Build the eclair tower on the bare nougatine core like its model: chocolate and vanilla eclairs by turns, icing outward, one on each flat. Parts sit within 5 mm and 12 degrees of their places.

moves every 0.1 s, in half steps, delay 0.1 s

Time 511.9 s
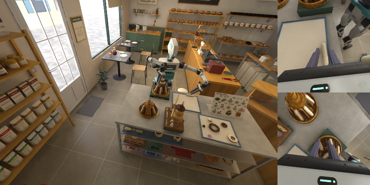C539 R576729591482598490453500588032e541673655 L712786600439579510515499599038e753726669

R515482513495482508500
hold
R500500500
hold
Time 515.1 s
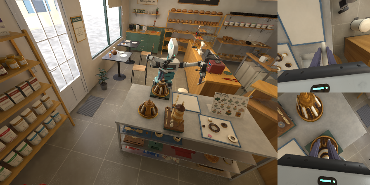C539 R578725593479597485444500583032e541671657 L731727600524597494522500597023e742684671

L545382512487510445500e460418536
L545380514487506447500e467438535
L543386514487504451500e473454532
L539396512488502455500e479464528
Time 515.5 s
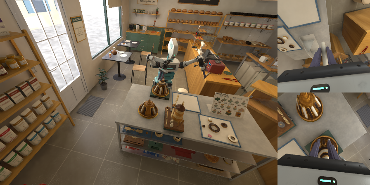C539 R578725593479597485444500583032e541671657 L741702603558579483528500596023e735670679

L531414511489502463500
L521436508492500473500
L514466505495500485500
hold
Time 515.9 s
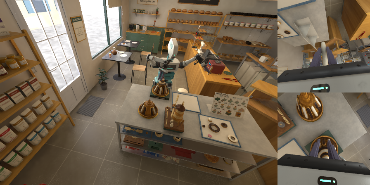C539 R578725593479597485444500583032e541671657 L746687605573564478528500596023e733665682

hold
hold
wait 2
B500500499
B500500495
